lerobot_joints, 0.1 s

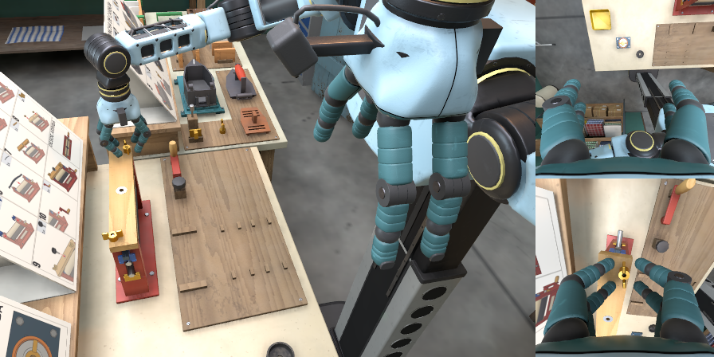R joints 48 42 -53 79 59 -90 -165, 528 -286 1017, 0 -1 -100, -98 -22 0, 26, tips 19 -21 131, 19 21 131, -19 21 131, -19 -21 131. L joints 169 72 -120 124 -44 116 -34, 272 281 1418, 0 0 -100, 0 -100 0, 112, tips 19 66 131, 19 -66 131, -19 -66 131, -19 66 131. Torso joints 899. Base. Camera 418 487 1636, -21 -69 -69, -97 22 7
{"right_j1.pos": 48.1, "right_j2.pos": 41.8, "right_j3.pos": -53.1, "right_j4.pos": 79.2, "right_j5.pos": 59.0, "right_j6.pos": -89.8, "right_j7.pos": -165.0, "right_grip.pos": 23, "right_thumb_x.pos": 18.7, "right_thumb_y.pos": -20.7, "right_thumb_z.pos": 131.2, "right_index_x.pos": 18.6, "right_index_y.pos": 21.0, "right_index_z.pos": 131.0, "right_middle_x.pos": -18.6, "right_middle_y.pos": 20.7, "right_middle_z.pos": 130.6, "right_ring_x.pos": -18.6, "right_ring_y.pos": -20.9, "right_ring_z.pos": 131.0, "left_j1.pos": 168.9, "left_j2.pos": 72.3, "left_j3.pos": -119.5, "left_j4.pos": 123.7, "left_j5.pos": -44.2, "left_j6.pos": 115.6, "left_j7.pos": -33.9, "left_grip.pos": 100, "left_thumb_x.pos": 18.6, "left_thumb_y.pos": 66.1, "left_thumb_z.pos": 131.0, "left_index_x.pos": 18.6, "left_index_y.pos": -66.1, "left_index_z.pos": 131.0, "left_middle_x.pos": -18.6, "left_middle_y.pos": -66.1, "left_middle_z.pos": 131.0, "left_ring_x.pos": -18.6, "left_ring_y.pos": 66.1, "left_ring_z.pos": 131.0, "t1.pos": 899.1, "forward.pos": 0.0, "left.pos": 0.0, "turn_left.pos": 0.0}

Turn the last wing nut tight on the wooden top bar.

{"right_j1.pos": 47.9, "right_j2.pos": 41.9, "right_j3.pos": -53.0, "right_j4.pos": 79.3, "right_j5.pos": 58.9, "right_j6.pos": -89.9, "right_j7.pos": -164.1, "right_grip.pos": 14, "right_thumb_x.pos": 18.8, "right_thumb_y.pos": -15.8, "right_thumb_z.pos": 131.2, "right_index_x.pos": 18.6, "right_index_y.pos": 16.1, "right_index_z.pos": 131.0, "right_middle_x.pos": -18.6, "right_middle_y.pos": 16.7, "right_middle_z.pos": 130.6, "right_ring_x.pos": -18.6, "right_ring_y.pos": -16.0, "right_ring_z.pos": 131.0, "left_j1.pos": 168.9, "left_j2.pos": 72.3, "left_j3.pos": -119.5, "left_j4.pos": 123.7, "left_j5.pos": -44.2, "left_j6.pos": 115.6, "left_j7.pos": -33.9, "left_grip.pos": 100, "left_thumb_x.pos": 18.6, "left_thumb_y.pos": 66.1, "left_thumb_z.pos": 131.0, "left_index_x.pos": 18.6, "left_index_y.pos": -66.1, "left_index_z.pos": 131.0, "left_middle_x.pos": -18.6, "left_middle_y.pos": -66.1, "left_middle_z.pos": 131.0, "left_ring_x.pos": -18.6, "left_ring_y.pos": 66.1, "left_ring_z.pos": 131.0, "t1.pos": 899.1, "forward.pos": 0.0, "left.pos": 0.0, "turn_left.pos": 0.0}
